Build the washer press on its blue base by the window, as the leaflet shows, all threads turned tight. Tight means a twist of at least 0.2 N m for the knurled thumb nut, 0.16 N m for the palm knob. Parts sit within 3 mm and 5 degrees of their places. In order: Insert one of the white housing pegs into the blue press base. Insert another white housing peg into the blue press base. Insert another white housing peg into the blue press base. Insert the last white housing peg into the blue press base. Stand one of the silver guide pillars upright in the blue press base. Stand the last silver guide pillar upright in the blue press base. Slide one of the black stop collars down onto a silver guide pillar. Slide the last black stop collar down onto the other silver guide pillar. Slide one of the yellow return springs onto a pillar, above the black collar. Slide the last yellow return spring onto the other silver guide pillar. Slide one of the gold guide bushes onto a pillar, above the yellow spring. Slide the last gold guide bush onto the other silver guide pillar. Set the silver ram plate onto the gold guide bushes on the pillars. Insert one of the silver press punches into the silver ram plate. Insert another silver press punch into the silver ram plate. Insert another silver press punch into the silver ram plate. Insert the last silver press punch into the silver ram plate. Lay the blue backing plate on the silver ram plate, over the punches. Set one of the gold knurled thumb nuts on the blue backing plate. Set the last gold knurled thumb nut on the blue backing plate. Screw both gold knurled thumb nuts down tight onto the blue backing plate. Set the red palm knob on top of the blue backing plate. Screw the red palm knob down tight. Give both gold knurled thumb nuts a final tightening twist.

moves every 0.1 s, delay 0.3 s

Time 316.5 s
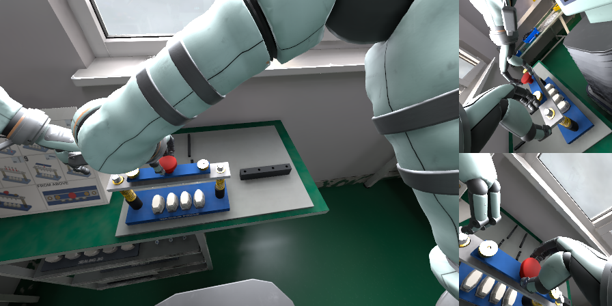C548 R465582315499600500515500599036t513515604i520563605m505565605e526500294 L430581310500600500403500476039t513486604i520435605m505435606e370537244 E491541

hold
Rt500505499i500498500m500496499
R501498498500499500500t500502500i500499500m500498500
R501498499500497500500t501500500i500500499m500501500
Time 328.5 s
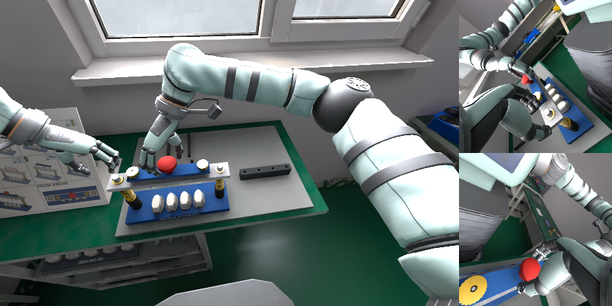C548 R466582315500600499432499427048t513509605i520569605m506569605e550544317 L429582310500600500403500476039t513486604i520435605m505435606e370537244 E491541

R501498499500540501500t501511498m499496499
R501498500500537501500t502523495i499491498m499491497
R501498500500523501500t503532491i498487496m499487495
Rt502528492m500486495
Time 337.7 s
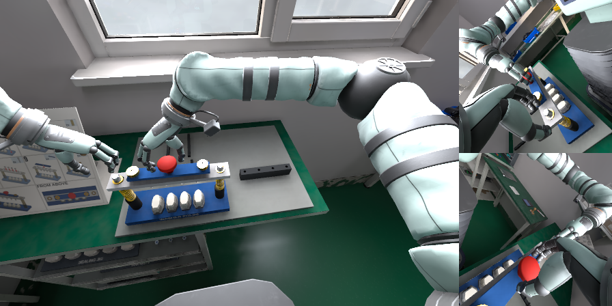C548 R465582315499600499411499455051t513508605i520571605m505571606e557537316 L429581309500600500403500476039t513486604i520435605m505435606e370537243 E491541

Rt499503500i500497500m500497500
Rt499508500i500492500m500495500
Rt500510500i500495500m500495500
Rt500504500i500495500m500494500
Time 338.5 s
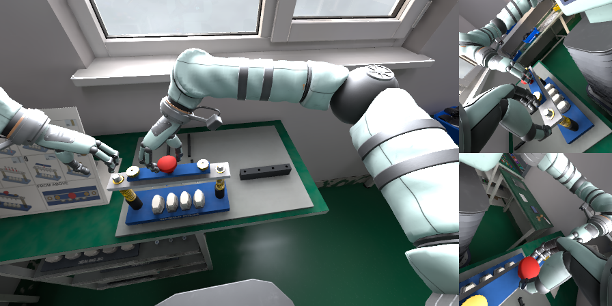C548 R465582315499600499414499449039t513513605i520565605m505565606e556538317 L429581309500600500403500476039t513486604i520435605m505435606e370537243 E491541

R501498499500502500500
R501498499501513500500t503532490i498484496m500486495
R501498499501526500500t503530491m500486496
R501498499500531500500t504527492i498486497m499488496
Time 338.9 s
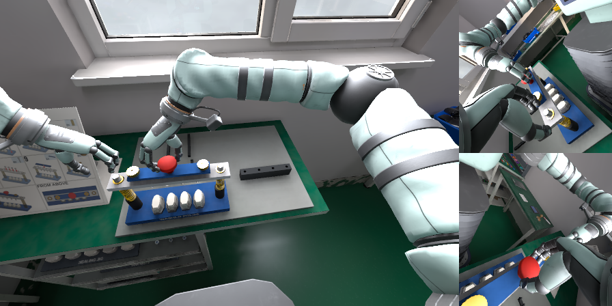C548 R465582315499600499414499449035t513515604i520563605m505563605e556538317 L429581309500600500403500476039t513486604i520435605m505435606e370537243 E491541

R501498499500529500500t508523494i498490498m499489497
R501499499500518500500t513518497i498494499m499491498
R501499499500507500500t517513499i498496500m499493499
Rt516510500i498498500m499494499
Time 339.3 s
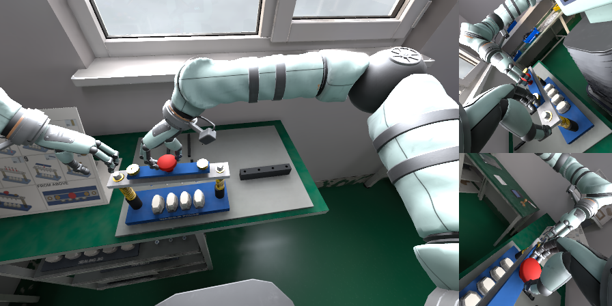C548 R465582315500600500401500484034t503516603i521560605m506563605e560532316 L429581309500600500403500476039t513486604i520435605m505435606e370537244 E491541

Rt513507500i498499500m499495499
R502500500500501500500t508505500m499497499 Lt500503500i500497500m500498499
R501499500500500500500t497502500i500499500m500499500 Lt500505500i500495500m500496499
R501499499500499500500t492500499i501500500m501500500
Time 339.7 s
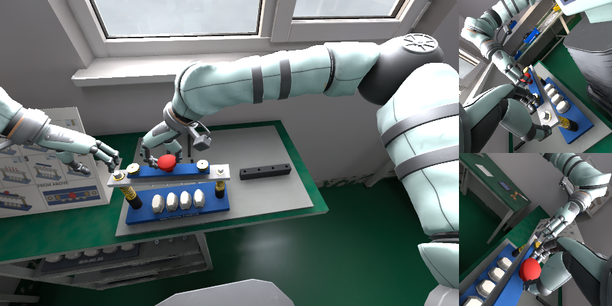C548 R465582315499600500400499494036t509514604i521561605m506564606e561528315 L429582310500600500403500476039t513486604i520435605m505435606e370537244 E491541

R502499499500498500500t493499499i501502500m501501500
R502498499500497500500t495498499i501503500m501502500
R501495500500497500500t498498500i501503500m500502500
R501492499t501495500i500506500m500505500
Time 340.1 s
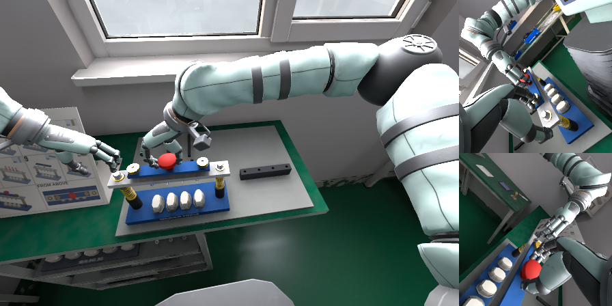C548 R465582315499600500400499493037t509514604i521561605m506566606e561528315 L429581310500600500403500476047t513490604i520431605m505431605e370537244 E491541

R503489499t504494501i499508500m499505500
R507488499500499500500t505496501i499506500m499503500e505493498 L502498499
R519491501t505499500 L505498499500501500500
R531495502500499500500 L511497500
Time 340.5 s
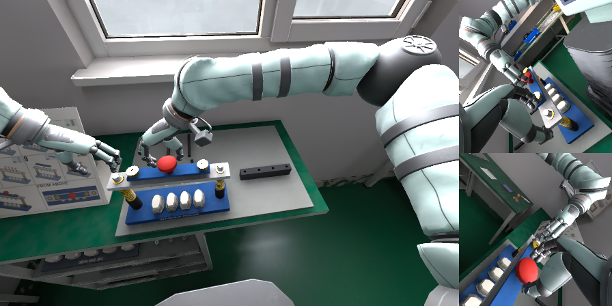C548 R465580315500600499401500490045t506510604i521566605m506569606e561528315 L429581309500600500403500476048t513491604i520430605m505431605e370537243 E491541

R539497503 L521495503500501500500
R539498503t501500500m500499500 L529495504500502500500
R530499503500499500500 L530495504500502500500
R519500501 L526495503500502500500
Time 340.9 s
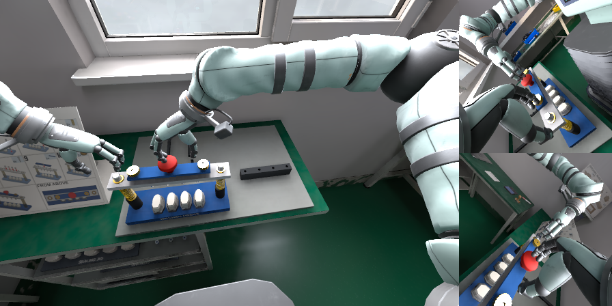C548 R475577316499600500401499488051t512508604i521571605m505571606e569526314 L433581310500600500403500477048t513491604i520430605m505431605e371537245 E491541

R508500499 L515497501
R502499499 L506498499
hold
R500498499500499500500
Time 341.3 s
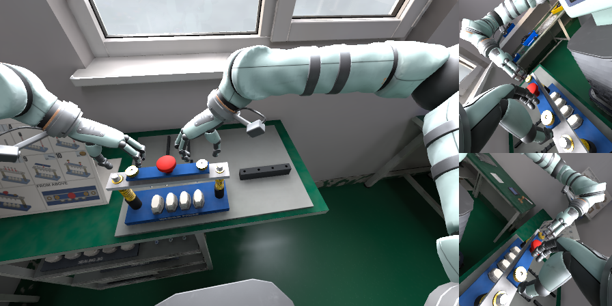C548 R486577317499600500401499487050t512508604i521571605m505571606e580528311 L444579312499600499402499480048t513491604i520430605m505431605e373538254 E491541

hold
hold
hold
R501499499
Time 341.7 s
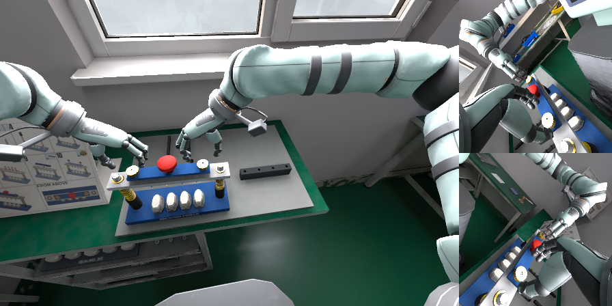C548 R486577318499600500401499487050t512508604i521571605m505570606e581528311 L445579312500600500402500480048t513491604i520430605m505431605e374538255 E491541

R501503499t501506500i499494500m500494499 L501501499t500493500i500506500m500505500
R500511499t501511500i499489500m500488499 L501507500t500487500i500511500m500511500
R500516499t500512500i500488500m500488500 L500511500t500487500i500512500m500511500
R500516500t500511500i500488500m500489500 L500512500t500493500m500508500
R500512499t500508500i500494500m500495500 L501510499t500497499i500501500m500501500
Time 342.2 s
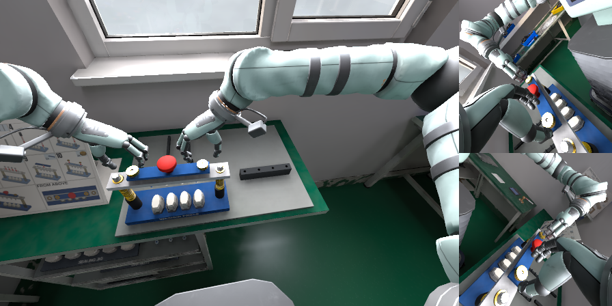C548 R486579318499600500401499487044t512511604i520568605m505567605e581528311 L445580312500600500402500480042t513488604i520434605m505433605e374539255 E491541

R501507499t500503500i500496500m500497500 L501506499t501500500i500501500m500501500
Rt500499500m500499500 L501502499t501500500
R502502499t501505499i499495499m500496499 L501500499t500494499i500503499m500504499
Rt501508498m500495498 Lt501487497i499506499m500506498
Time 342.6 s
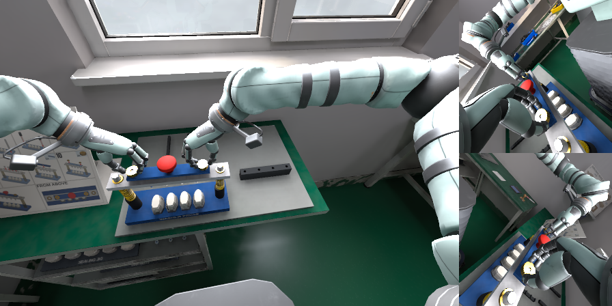C548 R485585318499600500401499487021t513522605i520556606m505556605e580532312 L445586312500600499402500480024t513478604i520442605m505442605e374541255 E491541

Rt501510497i499494498m500493498 Lt501485496i499507499m500507498
R501500499t501510497i499494498m500493498 L501499499i499506499m500507498
R500500499t501511497i499493498m500492498 L499499497t501486496i499507498m500508498
R498500499t501513497 L498499496i499507498
R496499499t501514496 L496499494m500509497
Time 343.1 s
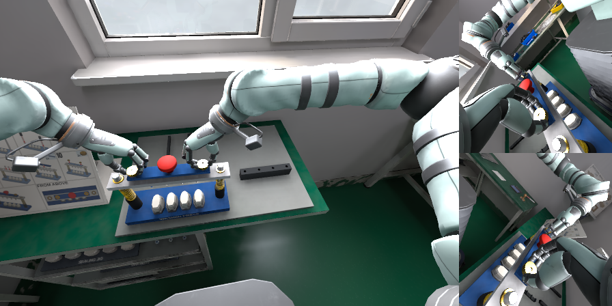C548 R485586318499600500401499487020t513523604i520554605m505556605e580533313 L445586312500600500402500480019t513476604i520445605m505444605e374542255 E491541

R496499499t501516495i499493498m500493497 L496499494
hold
Rt501515496
hold
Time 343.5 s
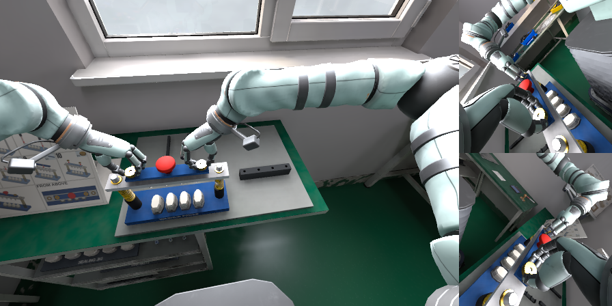C548 R484586318499600500401499486019t513522604i520553605m505554605e578533313 L443586311500600500402500480019t513475604i520445605m505443605e372541254 E491541

hold
Rt501508498i499497499m500496499 L500500499t500493498i500504499m500505499
R501500499t500501500i500501500m500499500 L500500500t499500500i500501500m500501500
R502500500t500499500m500501500 L501500501t500501500i500499500m500499500
R503500500t500499500i500502500m500502500e501497499 L502500501t500502500i500498500m500498500
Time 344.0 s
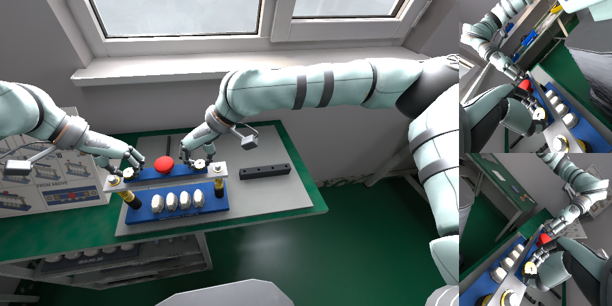C548 R483586318499600500401499486019t513522604i520553605m506555605e578533313 L443586311500600500402500480019t513475604i520445605m505444605e372541253 E491541

Rt500498500i500502500m500502500e501496499 Lt500502500i500498500m500498500
Rt500498500i500503500m500503500 Lt500503500i500497500m500498500
Rt500495500i500507500m500505500 Lt500506500i500496500m500496499
Rm500505500 Lm500496499
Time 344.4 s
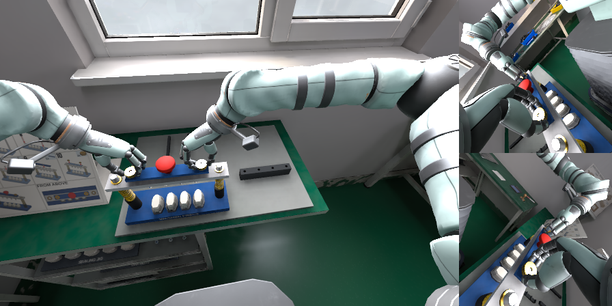C548 R484586318499600500401499487023t513520604i521555605m506556605e579532313 L444586311500600500402500480022t513477604i520443605m505441605e373542254 E491541

Rt500498500 L501498499m500497500
Rt500505500i499497500m500497500 Lt500497500i500503500m500502500
R503499499t500506500i499495500m500495500 L502498501t500495500i500505500m500509500
R504499499t500506500 L503499502i500505500m500510500
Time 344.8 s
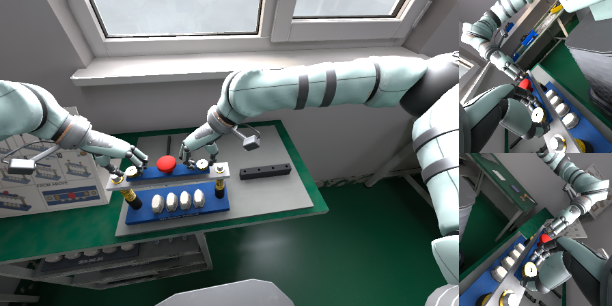C548 R485586318499600500401499487032t513516604i521561605m506561605e579531313 L444586311500600500402500480031t513482604i520439605m505437605e373542254 E491541

Rt500505500i500495500m500495500 L503499501t499496500i500505500m500504500
Rt500504500i500496500m499500500 L501498499i500504500m500498500
R499499499t500504499i500498499m499498499 L499498497t500497499i499502499m500502499
R497499499t501514496i499494498m499493497 L498499496t501487496i499506498m500509497
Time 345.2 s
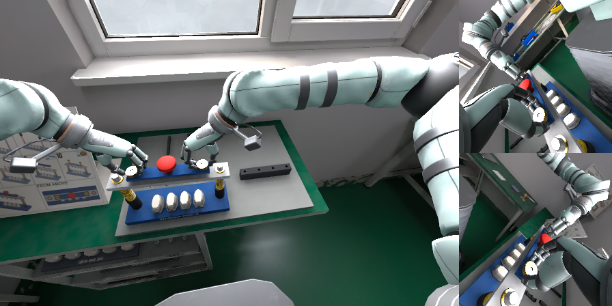C548 R485586318499600500401499487024t513521604i520558605m506558605e580532312 L444586312500600499402500480024t513479604i520443605m505443605e374542255 E491541

R496498500t502523491i499490497m500489496 L496499495t502483494i499509497m500511496
R495498500t503525490i498489497m500488496 L495499494t502484495
R495499499t503525490i498488496m500487495 L496499494t502484495i499509498m499511497
R497499499 L498499495t501482494i498509497m499512496
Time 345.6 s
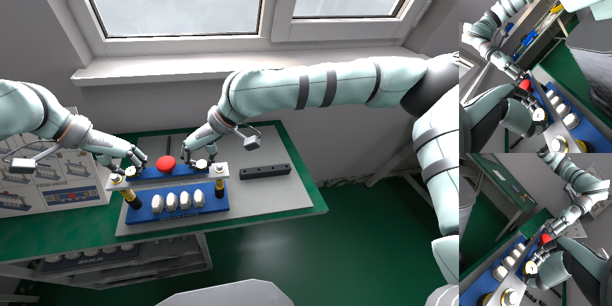C548 R484586318499600500401499487020t513523604i520556605m505556605e579532313 L444586311500600500402500480020t513476604i520445605m505443605e373542254 E491541

Lt501479492i498510496
Lt502477491i498511496m500513495
Rt503523491
Ri498489497m499488496
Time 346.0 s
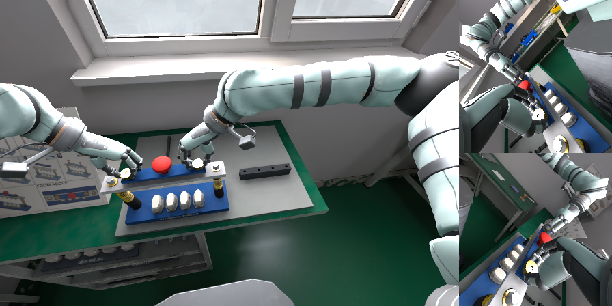C548 R483586318499600500401499486018t513525604i520555605m505556605e577532313 L442586310500600500402500480018t514475604i520447605m505444605e372541252 E491541

Rt502517494i499492498m499491497 Lt501483495i499508498m499510497
Rt501506498i499497499m500497499 L500499499t500494498i500503499m500503499
R501500499t500499500i500501500m501501500 L501500500t500501500i500499500m500499500
R503500499t500499500m501502500 L502500502t500501500
R504499498t500499500i500502500m500502500 L503499503t500502500i500499500m500499500
R504499498t500499500i500503500m500502500 L503499502t500502500i500498500m500498500
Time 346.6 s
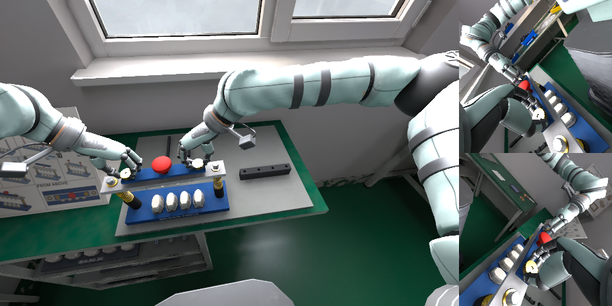C548 R483586318499600500401499486019t512524604i521555605m505556605e577532313 L442586310500600500402500480018t514475604i520446605m505444605e372541252 E491541

R503499498t500494500i500506500m500505500 L503499501t500505500i500495500m500495500
Rt500494500m500504500 Lt499506501i499494500
hold
Rt500498500 Li500498500
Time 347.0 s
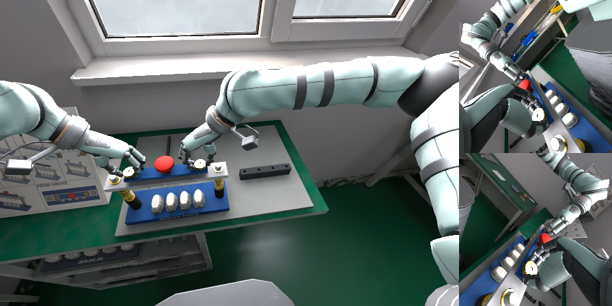C548 R484586318499600500401499487024t512521604i521558605m505559605e578532313 L443586311500600499402500480023t514477604i520443605m505441606e373542253 E491541

Ri499500500
hold
hold
L501498500
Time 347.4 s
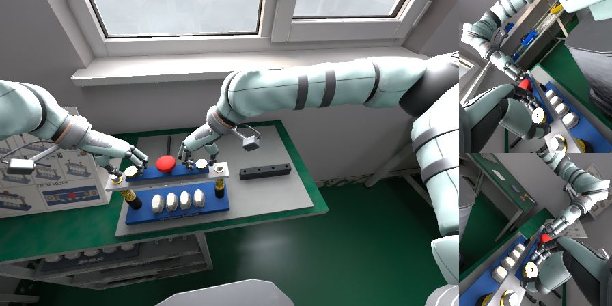C548 R484586318499600500401499487034t512516604i520562605m505562605e579532313 L443586311500600500402500480034t513484605i520438605m505437605e373542254 E491541

L502498500
hold
L501499499
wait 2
R502498499t500505500i500496500m500496500 L502498500t500494500i500504500m500505500
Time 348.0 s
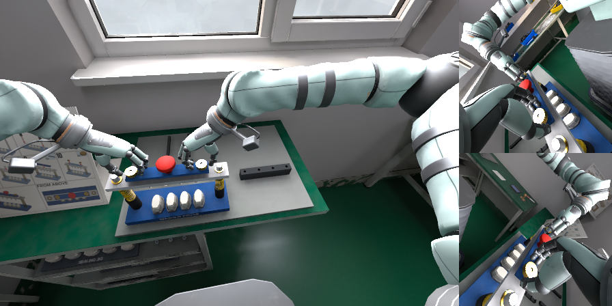C548 R484586318499600500401499487034t512516604i520562605m505562605e579532313 L444586311500600500402500480034t513484605i520438605m505437605e373542254 E491541

R503498499t500510500i500491500
Rt500504500i500496500m500496500 L502499500t500494500i500504500m500506500
R501499499t500504500i500496500m500496500 L501499499t500495500i500504500m500506500
R499499500t500499500i500501500m500496500 L499498497t499500500i500504501m500505500
R497499500m500501500 L498498495i500504500m500501499
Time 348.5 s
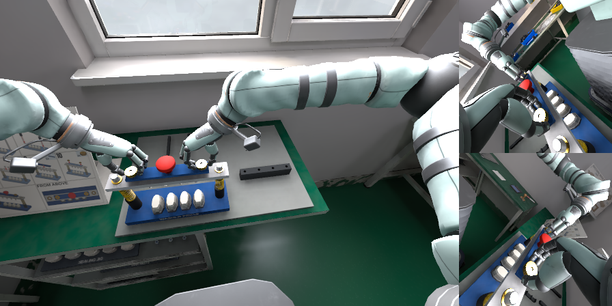C548 R485586318499600500401499487024t512522604i520557605m505559605e579532312 L444586312500600500402500480026t513479605i520441605m505441605e373542255 E491541

R495499500t501509498i500496499m500497499 L496499493t501490497i499503499m500506497
R494499500t502519495i499491498m500492497 L495499493t502480494i499507497m500510496
R495498499t502522492i499489497m499490496 L496499494t502476491i499509496m499512495
R496498499t502522492i498488497 L497499495t502480493i499508497m499511496
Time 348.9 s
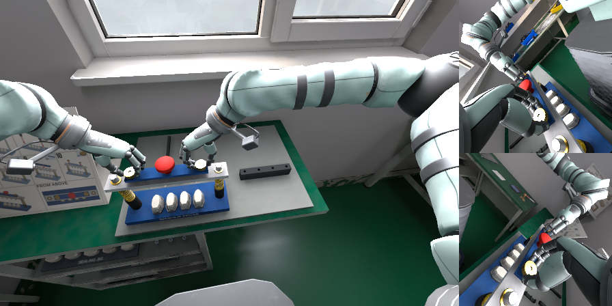C548 R484586318499600500401499487024t512521604i520557605m505557605e578532313 L443586311500600500402500480022t512478605i520445606m505443606e373542254 E491541

R498499500t502524491i498487496m500493497 Lt501482494i499506498m500510496
hold
Lt501480493i499508498m500511496
Rt502523491m500494498 Lt501478491i499509497m499512495
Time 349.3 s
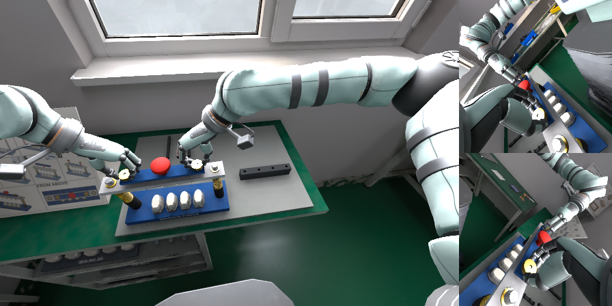C548 R482586318499600500401499487017t513524604i520556605m505553603e576532313 L441586309500600500402500480018t513475604i520446604m505444605e372541251 E491541

Rt502522492i498488496m500495498 Lt501477491m499513495
Rt501516495i499491498m500496499 Lt501483494i499507498m500509497
R501499498t500506498i499497499m500499499 L501499500t500494499i499502500m501503499
R502499498t500499500i500501500m500501500 L502499501t500501500i500499500m501500500
R503499498t500499500i500501500m500501500 L504499503t500501500i500499500m500499500
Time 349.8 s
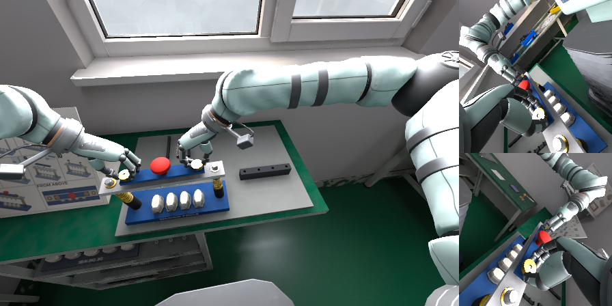C548 R482586319499600500401499487017t513524604i520556605m505553604e576532313 L441586309500600500402500480017t513475604i520446604m505444605e372541251 E491541

R505499498t500499500i500502500m500502500 L505499504t500502500i500498500m500498500
R506499498t500499500i500503500m500503500 L504499504t500502500i500498500m500498500
R505498498t500495500i500506500m500506501 L504499503t500506500i500494500m500495500
Rt500495500i500504500m500507501 Li500494500m500495500
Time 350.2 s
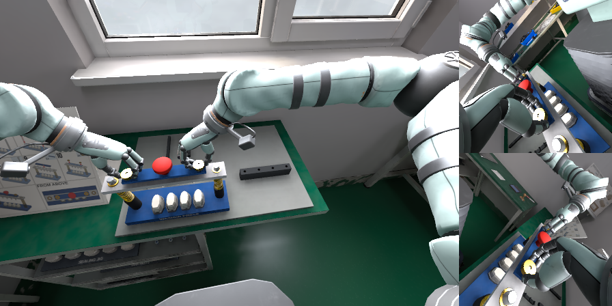C548 R483586318499600500401499487022t513521604i520557605m505554604e577532313 L443586310500600499402500480022t513477604i520444605m505443605e372541252 E491541

R501499498m500506501 Li500496500m500497500
Rm500503501 Lt499502500
hold
R501498499t500498500i500502500m500503500 L501497500t499503500i500498500m500498500
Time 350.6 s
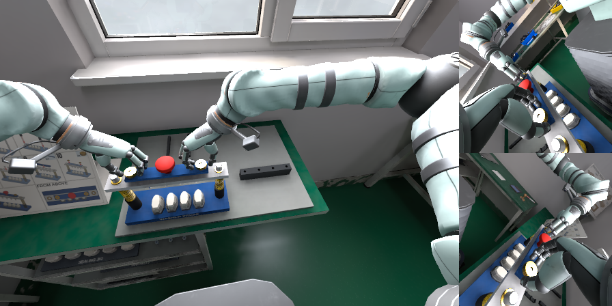C548 R484586318499600500401499487032t513517604i520562605m505561605e579532313 L444586311500600499402500480032t513482604i520438605m505437605e373542254 E491541

R501494499t500495500i500505500m500505500 L501494500t500506500i500495500m500495500
R502489499 L500490498t500505500
R505481498 L497481496e500489497
R510473496 L493472493
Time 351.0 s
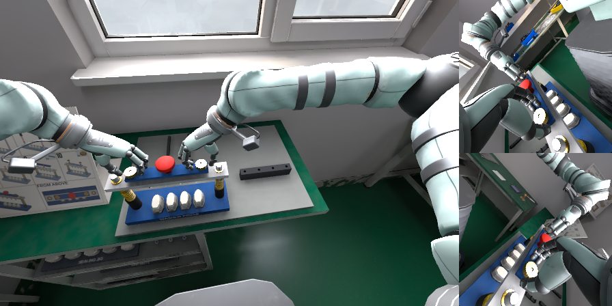C548 R484586318499600500401499487036t513515604i520563605m505564605e579532313 L444586311500600500402500480036t513485604i520437605m505436605e373542254 E491541

R522470493 L483469487
R532470490 L474470482
R535471490 L471472480
R532475491 L474476481
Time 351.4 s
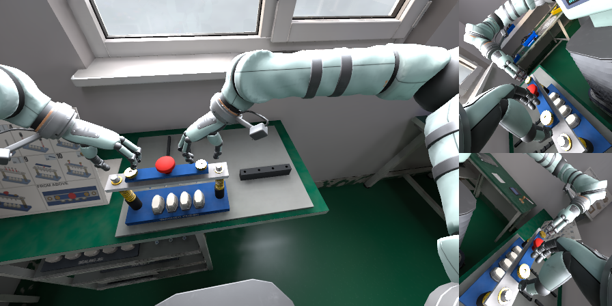C548 R488577317499600500401499487044t512511604i520567605m505567605e581528311 L441577309500600500402500480044t513489604i520433605m505432605e373538252 E491541

R521484494 L483484488
R510493498 L492492495
R504497500 L497497499
hold
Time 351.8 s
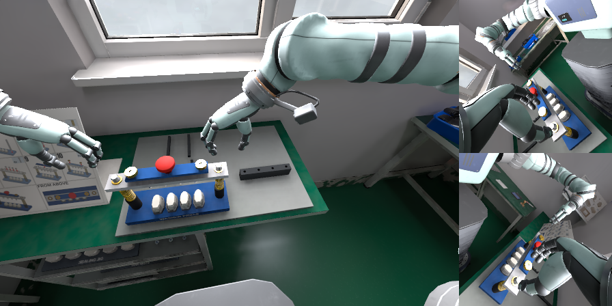C548 R501566314499600501401499487044t512511604i520567605m505567605e595523304 L429566302500600500402500480044t513489604i520433605m505432605e369531239 E491541

hold
hold
hold
hold
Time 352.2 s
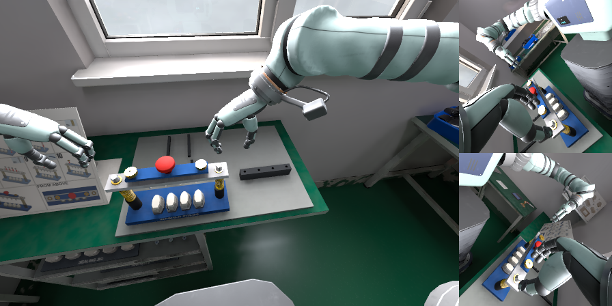C548 R503565313499600500401499487044t512511604i520567605m505567605e597523302 L428565301500600500402500480044t513489604i520433605m505432605e370530236 E491541

R500499499
hold
hold
hold
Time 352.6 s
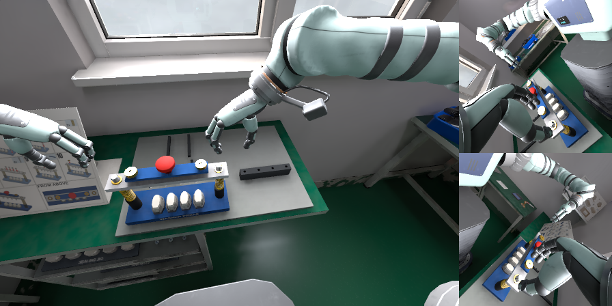C548 R503565313499600500401499487044t512511604i520567605m505567605e597523302 L428565302500600500402500480044t513489604i520433605m505432605e369530237 E491541

hold
hold
hold
hold
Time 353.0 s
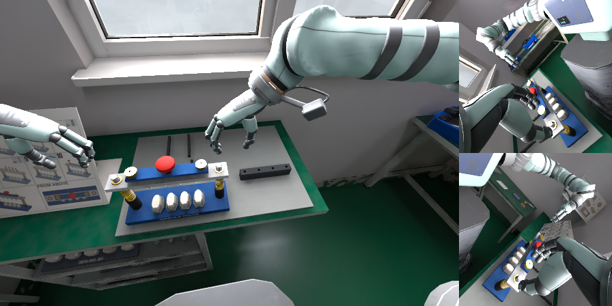C548 R503565313499600500401499487044t512511604i520567605m505567605e597522302 L428565301500600500402500480044t513489604i520433605m505432605e369530237 E491541

hold
hold
hold
hold
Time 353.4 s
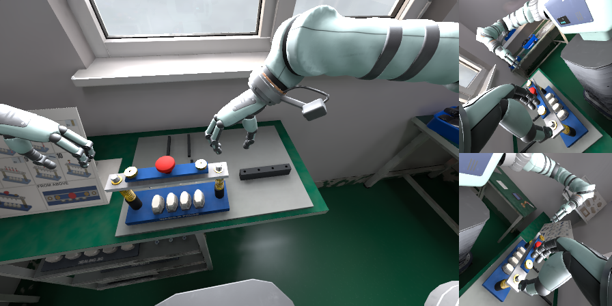C548 R503565313499600500401499487044t512511604i520567605m505567605e597522302 L428565301500600500402500480044t513489604i520433605m505432605e369530237 E491541

done
